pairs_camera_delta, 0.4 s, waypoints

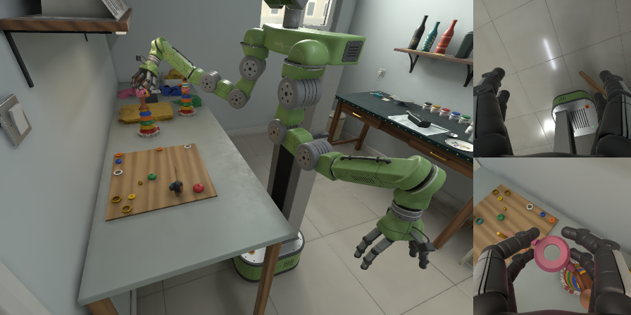R -487 -343 1121, -39 91 -13, -85 -30 43, 28, tips 18 -24 145, 18 20 144, -18 32 147, -18 -33 147. L 409 271 598, 4 91 41, -100 3 3, 126, tips 18 74 147, 18 -74 147, -18 -74 147, -18 74 147. Base. Camera 664, 4 -83 -56

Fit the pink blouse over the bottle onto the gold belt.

R: position x=-35 y=-39 z=+75 rotation rx=-0.8 ry=+0.3 rz=-0.1 grip=-1 index index_x=+0 index_y=-1 index_z=+0 middle middle_x=+0 middle_y=-13 middle_z=-2 ring ring_x=+0 ring_y=+13 ring_z=-2 | L: position x=+0 y=-1 z=+0 rotation rx=-0.1 ry=+0.0 rz=-0.1 | base forward=+0 left=+0 turn_left=+0.0
